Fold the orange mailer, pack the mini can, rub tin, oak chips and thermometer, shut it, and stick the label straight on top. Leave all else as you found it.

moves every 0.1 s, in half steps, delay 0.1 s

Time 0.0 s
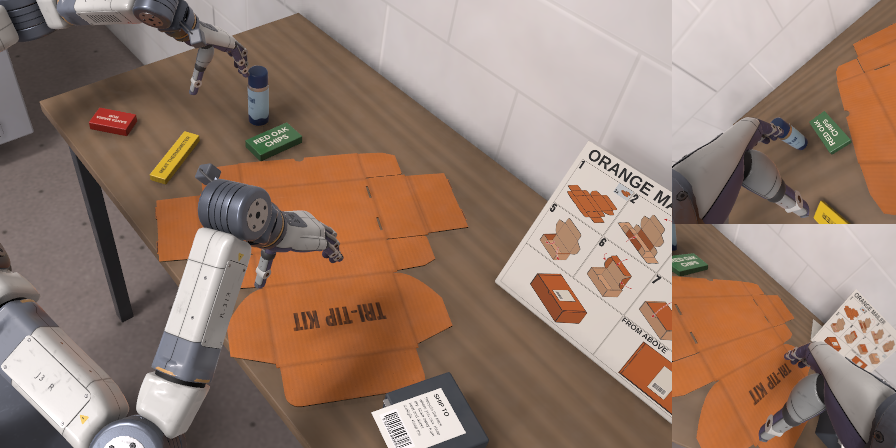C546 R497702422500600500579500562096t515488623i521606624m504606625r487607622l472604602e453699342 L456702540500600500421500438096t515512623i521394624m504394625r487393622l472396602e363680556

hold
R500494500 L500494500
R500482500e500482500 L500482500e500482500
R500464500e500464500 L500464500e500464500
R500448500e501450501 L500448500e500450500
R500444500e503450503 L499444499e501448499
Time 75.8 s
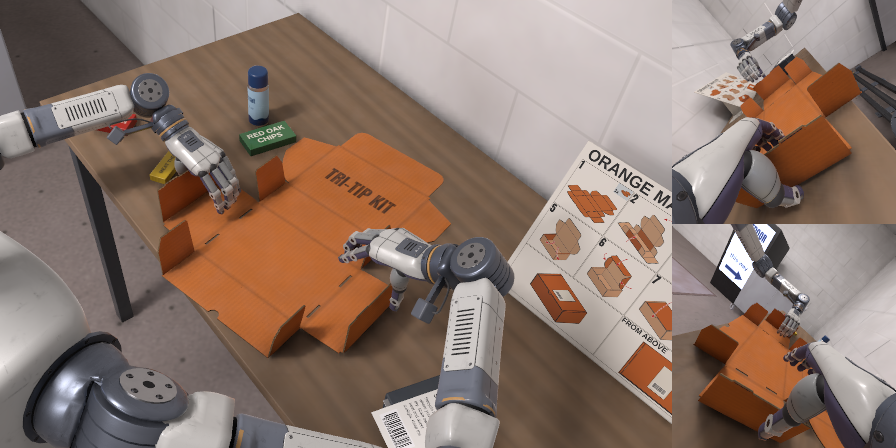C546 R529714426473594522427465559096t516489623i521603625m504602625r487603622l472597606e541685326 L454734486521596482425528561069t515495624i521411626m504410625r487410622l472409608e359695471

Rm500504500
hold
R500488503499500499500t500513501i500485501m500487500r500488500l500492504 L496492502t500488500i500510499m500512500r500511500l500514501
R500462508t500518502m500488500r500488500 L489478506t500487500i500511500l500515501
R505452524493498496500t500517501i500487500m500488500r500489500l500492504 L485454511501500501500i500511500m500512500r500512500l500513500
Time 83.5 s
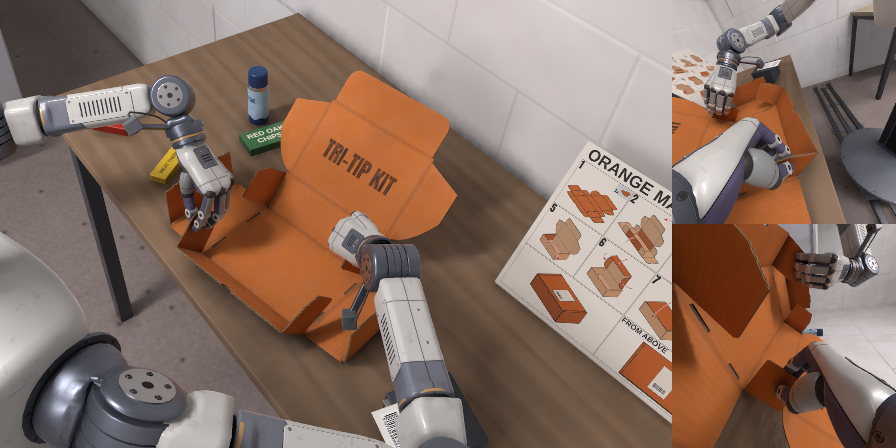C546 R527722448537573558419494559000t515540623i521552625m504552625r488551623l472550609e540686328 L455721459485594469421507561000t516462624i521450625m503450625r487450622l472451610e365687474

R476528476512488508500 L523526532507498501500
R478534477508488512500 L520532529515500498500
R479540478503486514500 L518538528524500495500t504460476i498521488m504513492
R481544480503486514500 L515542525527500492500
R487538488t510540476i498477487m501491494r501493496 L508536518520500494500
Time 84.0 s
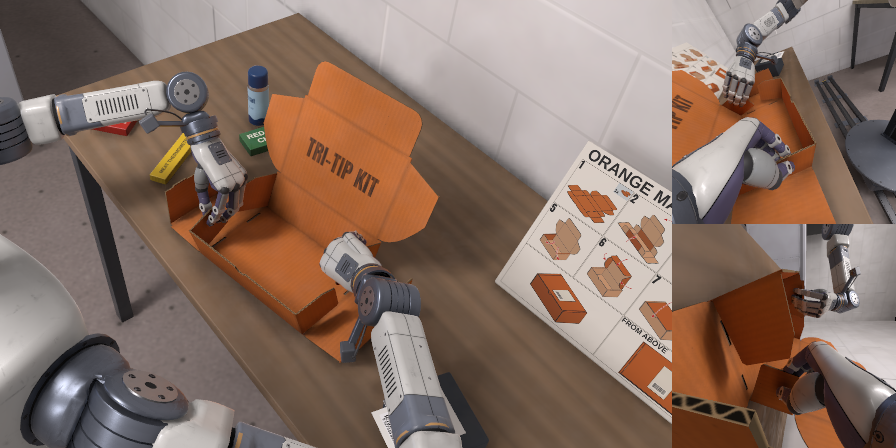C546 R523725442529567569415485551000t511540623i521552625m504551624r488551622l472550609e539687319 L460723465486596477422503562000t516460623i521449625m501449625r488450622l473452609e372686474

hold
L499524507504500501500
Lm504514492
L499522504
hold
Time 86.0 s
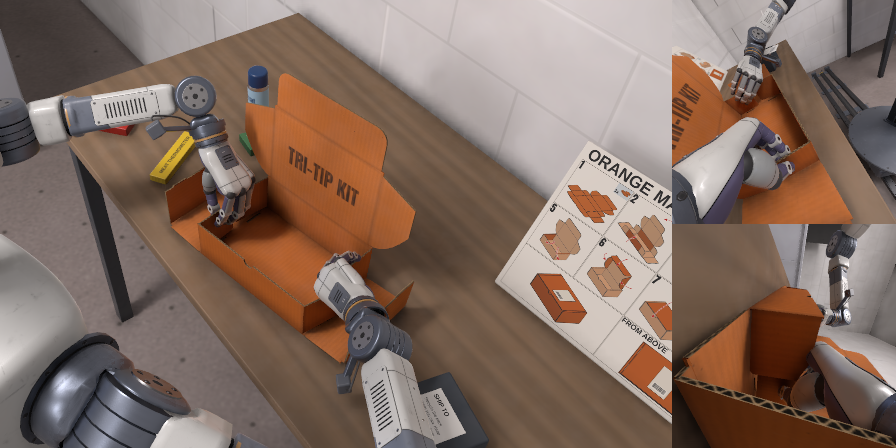C546 R522728437532551580413483546000t509542622i521553626m505553624r488554623l472550609e536690310 L463725467486598484425501567000t516461623i521450625m505449626r488450622l473452609e376686474

Rt511538477i498476487r501492496
hold
hold
R497526500501498499500e497508500 Li498520489m501514491
Re504494504
Re509486508
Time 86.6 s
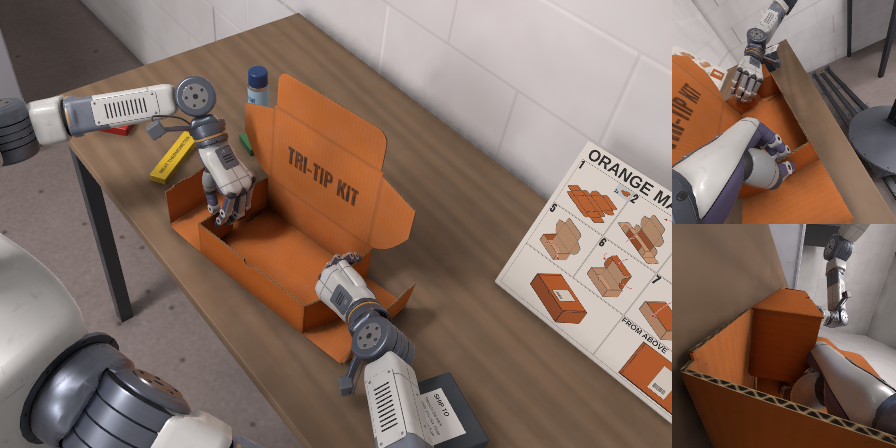C546 R522728437531551581413482545000t509542622i521552625m505554624r488554623l472550609e535691309 L463726467486598484425501567000t516461623i521450625m504449626r488450622l473452609e376686474

R497524503e507486510 Lm503515490
Re506490508
hold
Re503498508
hold
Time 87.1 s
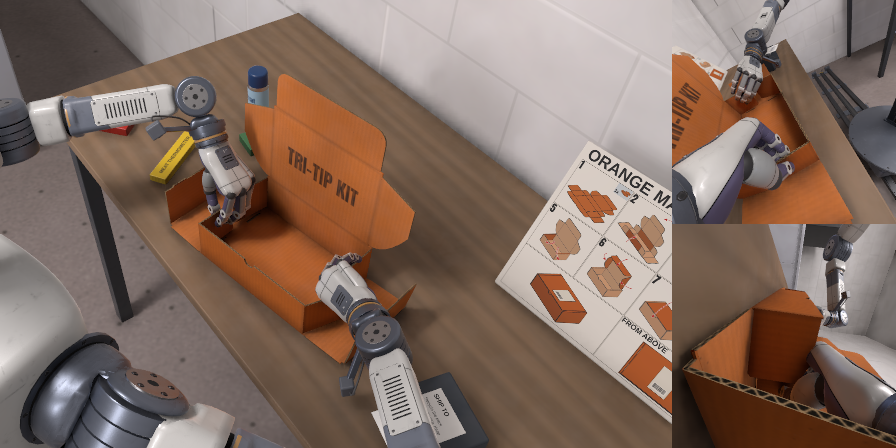C546 R522728437531551581412482545000t509542622i521552625m505554624r488555623l472550609e538685311 L463726467487598484425501567000t516461623i520450624m503450626r488450622l473452609e376686474

Re503496508
hold
hold
hold
R497524503
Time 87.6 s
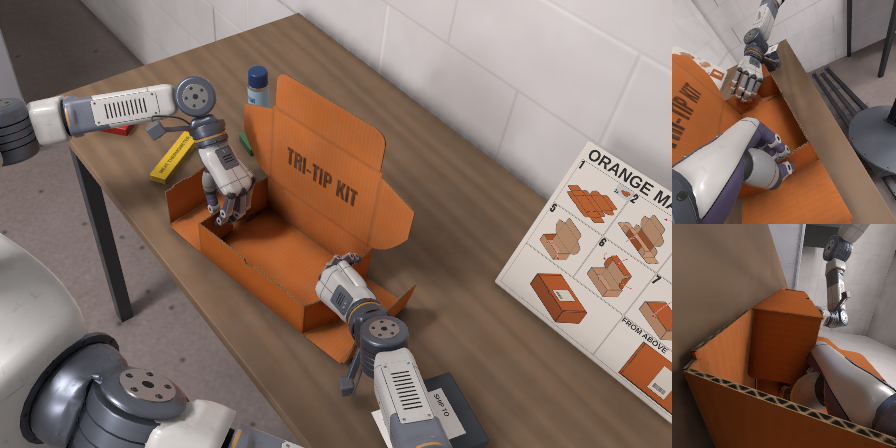C546 R522728437531551580412482545000t509542622i521552625m505554624r488554623l472550609e540680312 L463726467486598484425501567000t516461623i520450624m503450626r488450622l473452609e376686474

R497526503506496497500
R499528501510492495500 Lt502461477i499519490m502516489
hold
hold
Lm501515490r501508495
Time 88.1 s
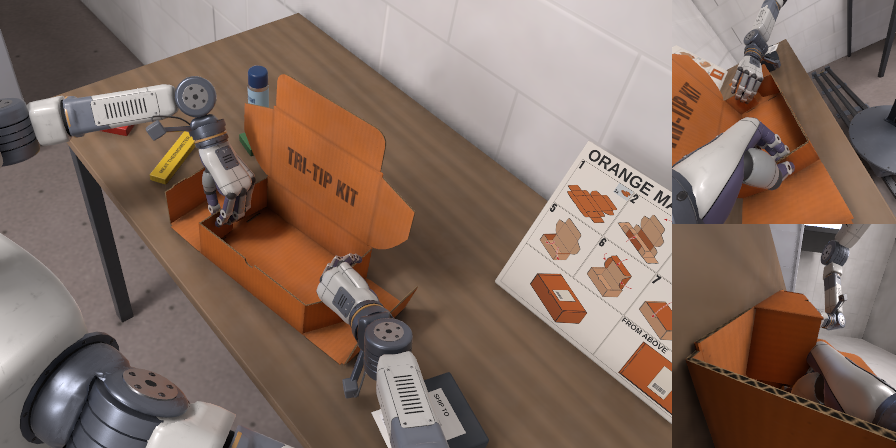C546 R522728437528549582411481542000t509542622i521552625m505554624r488555623l472550609e539683311 L463726467487598484425501567000t515461623i520449624m505450626r488450622l473452609e376686474

hold
hold
Lt500479491i500510496m501508496r501504498
Lt501500500i501500500m501500500r501500500
Lt500502500i500498500m501498500r501498500l500498500
Lt500503500i500496500m500496500r500495500l499496500
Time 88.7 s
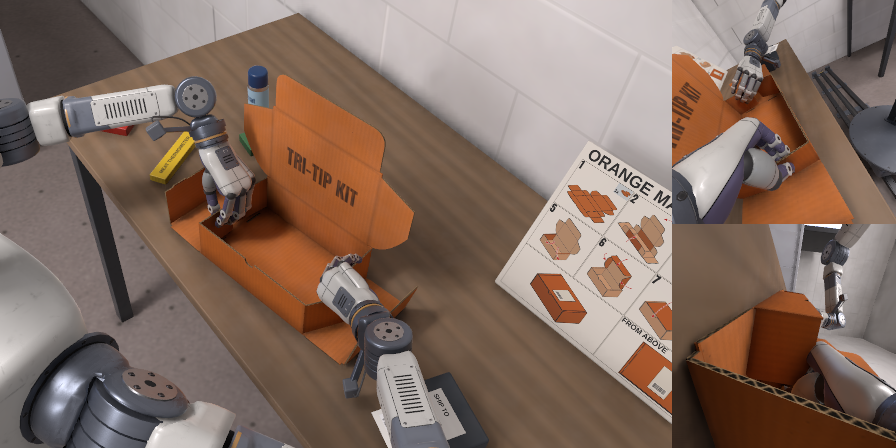C546 R522728436528550582411481542000t509542622i521552625m505554624r488555623l472550609e539682311 L463726467487598484425501567000t515463624i521449625m504449626r487450622l473452609e376686474

Lt500509499i499488500m500491498r499485500l499487501
L501508501500500500500t500516500i500481500m501485499r500480501l499480501
L501504501t500512501i500485501m500485500r500485500
Lt500506501m500489501l500491500
Ll501494499
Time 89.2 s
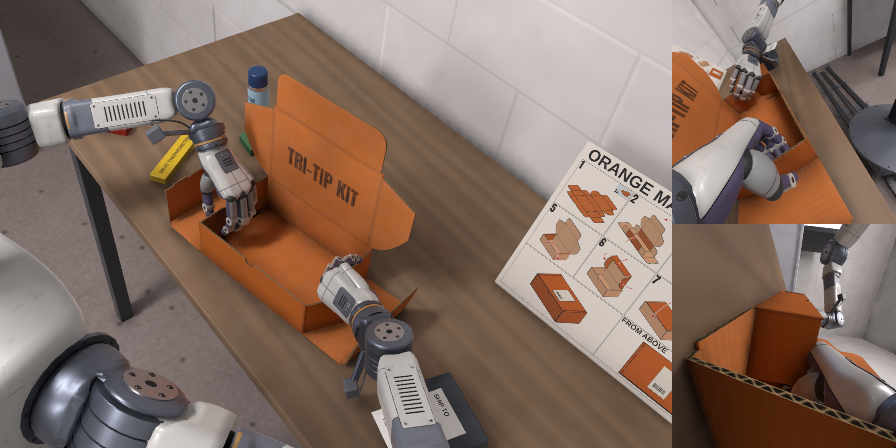C546 R522728436528550582411481542000t509542622i521552625m505554624r488555623l472550609e539682311 L462727466487598484425500567030t515477624i520431625m505433625r487430622l472433610e375687473

Lt500499500
hold
Ll500498500
L503498503
L503490506
L503472506
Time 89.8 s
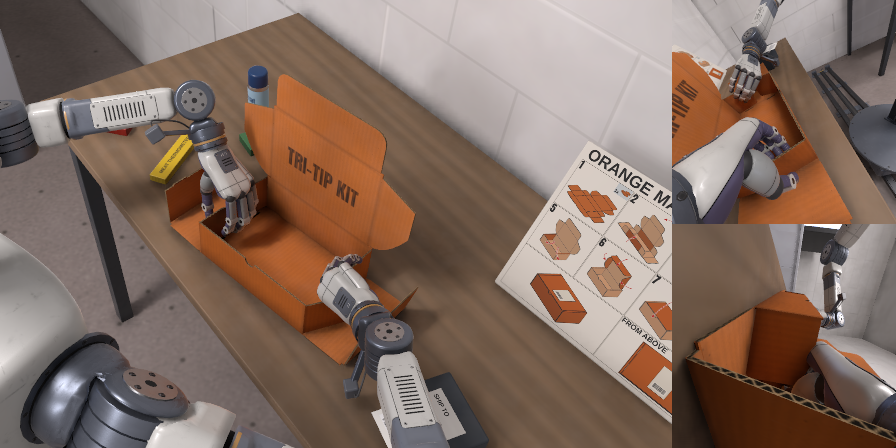C546 R522728436528550582411481542000t509542622i521552625m505554624r488555623l472550609e539682311 L462727466487598484425500567032t515477624i521430626m504430625r487430622l473428609e375687473

L503452506e502470510
L499438510
R496528504 L491438519503500497500
L479454535508500494500
L463478558514500488500
